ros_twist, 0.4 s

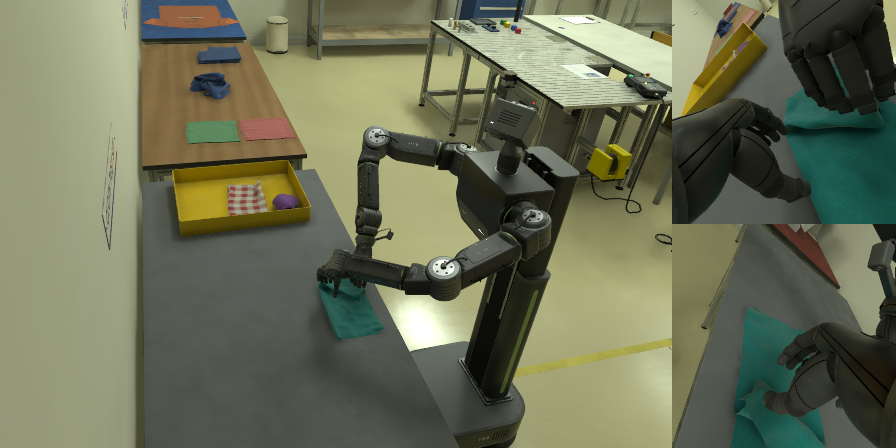R 476 -15 74, 3 5 -100, 44 90 6, 35, tips 13 18 104, 17 63 105, 4 67 105, -11 65 102, -23 67 91. L 587 1 77, 0 -1 -100, -1 100 -1, 56, tips 12 -5 104, 18 -73 105, 3 -74 105, -11 -74 102, -22 -74 92. Base. Camera 1027 1279 1236, -27 -78 -56, -96 28 6

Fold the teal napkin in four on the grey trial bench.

right_twist: {linear: {x: -0.021, y: -0.043, z: -0.033}, angular: {x: 0.45, y: -0.43, z: -0.85}}
right_gripper: {position: 0.028}
right_thumb: {thumb_x: 0.000, thumb_y: 0.001, thumb_z: 0.001}
right_index: {index_x: 0.000, index_y: -0.005, index_z: 0.000}
right_middle: {middle_x: 0.000, middle_y: -0.012, middle_z: 0.000}
right_ring: {ring_x: 0.000, ring_y: -0.008, ring_z: 0.000}
right_little: {little_x: 0.000, little_y: -0.008, little_z: 0.000}
left_twist: {linear: {x: 0.000, y: -0.001, z: 0.000}, angular: {x: 0.00, y: 0.00, z: 0.00}}
left_gripper: {position: 0.056}
left_thumb: {thumb_x: 0.000, thumb_y: 0.000, thumb_z: 0.000}
left_index: {index_x: 0.000, index_y: 0.000, index_z: 0.000}
left_middle: {middle_x: 0.000, middle_y: 0.000, middle_z: 0.000}
left_ring: {ring_x: 0.000, ring_y: 0.000, ring_z: 0.000}
left_little: {little_x: 0.000, little_y: 0.000, little_z: 0.000}
cmd_vel: {linear: {x: 0.000, y: 0.000}, angular: {z: 0.000}}
